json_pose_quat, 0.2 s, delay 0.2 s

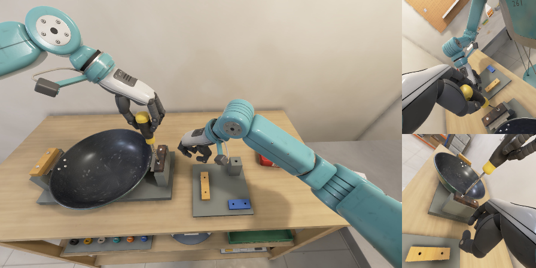R 457 0 142, 0 0 -100, 49 87 0, 6, tips 17 32 106, 18 63 108, 6 43 75. L 454 118 298, 1 0 -100, 3 100 0, 23, tips 16 -26 124, 25 -64 126, 6 -63 125. Base. Head -3 46. Camera 145 -4 574, 70 -4 -72, -5 -100 0
{"right": {"position": [0.457, 0.000, 0.142], "rotation": [0.000, 0.251, 0.968, -0.001], "gripper": 0.006, "thumb": [0.017, 0.032, 0.106], "index": [0.018, 0.063, 0.108], "middle": [0.006, 0.043, 0.075]}, "left": {"position": [0.454, 0.118, 0.298], "rotation": [0.005, 0.015, 1.000, 0.001], "gripper": 0.023, "thumb": [0.016, -0.026, 0.124], "index": [0.025, -0.064, 0.126], "middle": [0.006, -0.063, 0.125]}, "base": [0.000, 0.000, 0.000], "head": [-0.051, 0.798]}

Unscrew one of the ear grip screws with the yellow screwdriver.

{"right": {"thumb": [0.017, 0.031, 0.107], "index": [0.018, 0.062, 0.108]}, "left": {"position": [0.456, 0.117, 0.294], "rotation": [0.003, -0.365, 0.931, 0.001], "gripper": 0.008, "thumb": [0.019, -0.047, 0.118], "index": [0.022, -0.051, 0.122], "middle": [0.006, -0.054, 0.122]}}
